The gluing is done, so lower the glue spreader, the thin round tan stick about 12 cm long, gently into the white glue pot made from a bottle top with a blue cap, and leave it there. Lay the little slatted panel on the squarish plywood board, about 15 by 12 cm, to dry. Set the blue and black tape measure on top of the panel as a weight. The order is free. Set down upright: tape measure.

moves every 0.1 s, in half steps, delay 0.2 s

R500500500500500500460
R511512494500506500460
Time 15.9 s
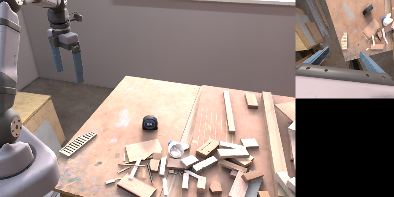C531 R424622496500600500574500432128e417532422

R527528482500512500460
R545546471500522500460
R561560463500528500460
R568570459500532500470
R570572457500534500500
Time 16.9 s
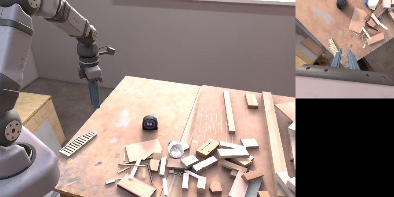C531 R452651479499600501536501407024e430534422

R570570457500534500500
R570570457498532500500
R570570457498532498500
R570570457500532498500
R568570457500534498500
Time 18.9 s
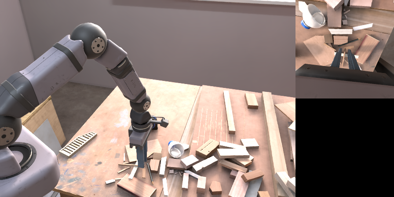C531 R492699455500600499472499404024e463562427

R500514500
hold
hold
R500500500500500498476
hold
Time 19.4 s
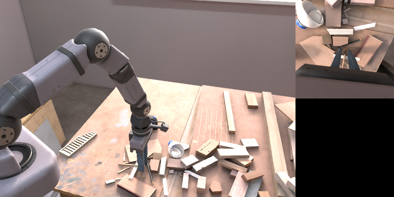C531 R493703455500600500472500404024e464566428

hold
hold
hold
hold
hold
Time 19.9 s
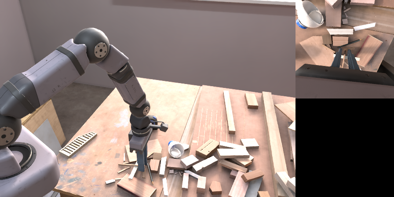C531 R493703455501600500472500404008e464566428

hold
hold
hold
R513482492
R529462485
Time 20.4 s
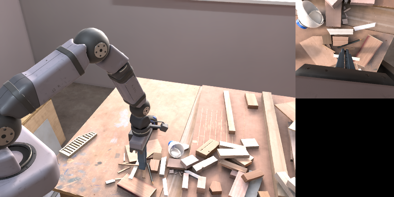C531 R493703455501600500472500404005e464566428

R544450477500508502500
R553452472500522502500
R553472472502544502500
R549494476502564500500
R545508475502574500500
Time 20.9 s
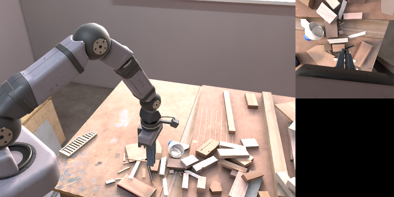C531 R504693449499600500456500410005e467561421

R544510477502576500500
R546508477502578500500
R546508477502578502500
R544508477502574502500
R540508478502566500500
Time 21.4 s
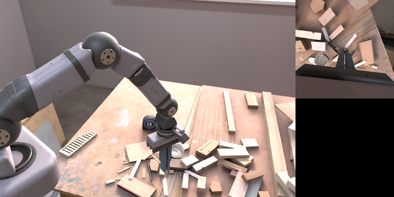C531 R516695443499600503408500461005e474566415

R531504485502550500500
R520504489500534500500
R511502494500518500500
hold
hold
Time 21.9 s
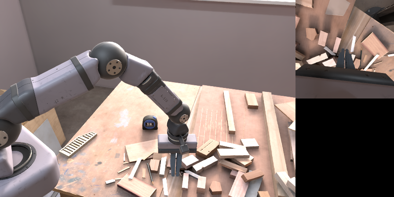C531 R524696439499600504400499501005e477570412

hold
R498506522
R499512544
R499514555498500498500
R501514555
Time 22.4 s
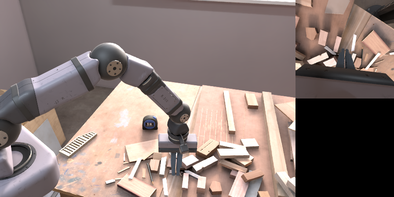C531 R523697443499600504400499501005e477572415

R500512549
R501510543
R500508535
R500508526
R500506524
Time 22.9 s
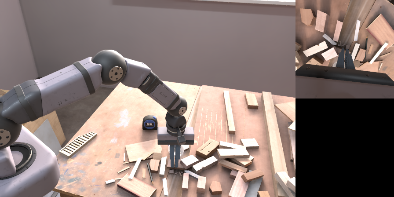C531 R523700456500600504400500501005e475579421

R500506522
hold
R499502504
hold
hold
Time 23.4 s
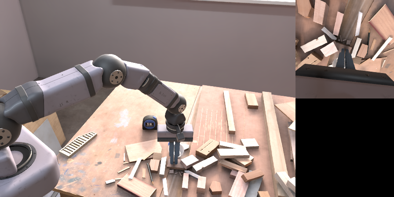C531 R523701460500600504400500501005e474582423

hold
R500500500500502500510
R500500500500502500508
R500500500500500500500
hold
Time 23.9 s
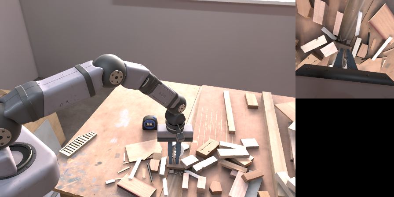C531 R523701460500600504400500502013e474582423

hold
hold
hold
hold
R501476492
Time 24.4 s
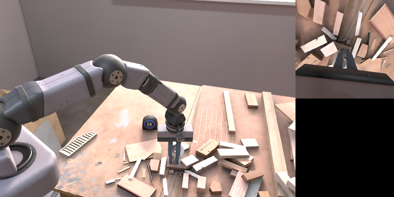C531 R523701460500600504400500502013e474582423

R496450485502496500500
R478428484502474500500
R453424490500450500540
R427446510498436500540
R409480525498430500540
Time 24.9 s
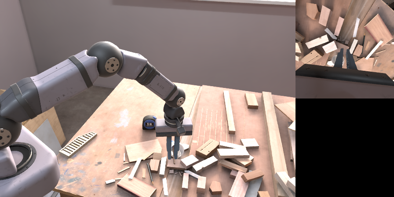C531 R519688457500600505401501483014e471567421

R401502534498430500540
R403508537500434500534
R403508537500434500500
R401510536500434500500
R400510538500434500500
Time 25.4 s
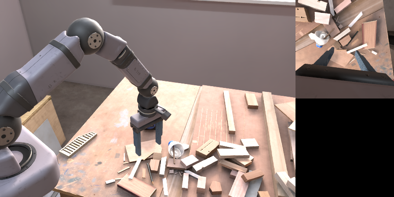C531 R496686465499600504426502432088e462559426

R403510537500434500500
R403510537500434500500
R403510537500436500500
R401510536500436500500
R402510539500434498500
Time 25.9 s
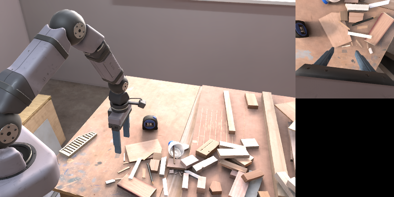C531 R467689475498600502485502401088e446555436

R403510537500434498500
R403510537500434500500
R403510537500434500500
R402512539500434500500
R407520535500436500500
